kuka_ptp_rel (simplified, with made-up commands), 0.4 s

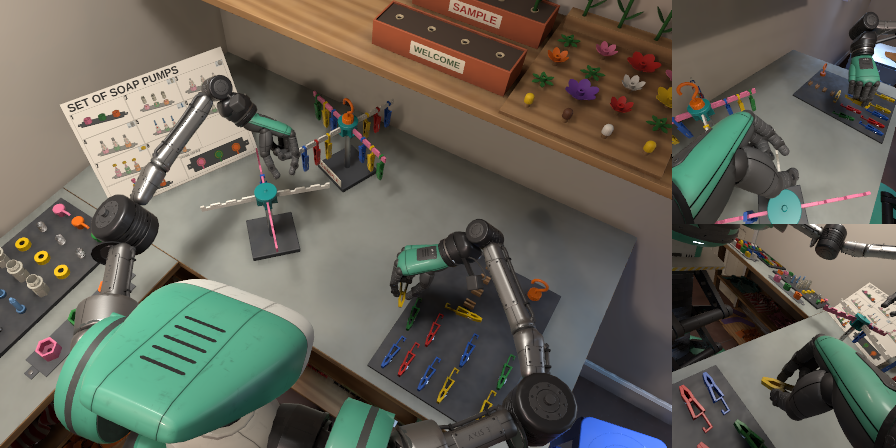R joints 97 56 -85 87 136 -86 -71, 471 -179 135, -23 14 -96, -22 96 19, 3, tips 16 33 124, 16 58 125, 6 44 65, -10 42 58, -22 41 52. L joints 99 31 -59 52 112 -93 -9, 605 141 256, -48 -33 -81, -66 75 9, 9, tips 15 -30 125, 15 -64 125, 7 -43 75, -10 -41 66, -21 -39 59. Torso joints 178. Base. Camera -103 -246 1181, 54 20 -82, 35 -94 0

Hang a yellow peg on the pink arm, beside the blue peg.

R: PTP_REL {A1 2.03, A2 -14.66, A3 2.92, A4 -4.91, A5 -1.16, A6 2.16, A7 -5.71}
R: GRIP(0.0)
R: SET_thumb({thumb_x -0.1, thumb_y 1.1, thumb_z -0.1})
R: SET_index({index_x 1.0, index_y -0.9, index_z -1.0})
R: SET_middle({middle_x 0.1, middle_y 1.1, middle_z -0.8})
R: SET_ring({ring_x 0.1, ring_y 0.8, ring_z -1.4})
R: SET_little({little_x -0.6, little_y 0.5, little_z -1.2})
L: PTP_REL {A1 -1.45, A2 -0.79, A3 0.53, A4 3.40, A5 3.41, A6 1.12, A7 12.08}
L: GRIP(9.3)
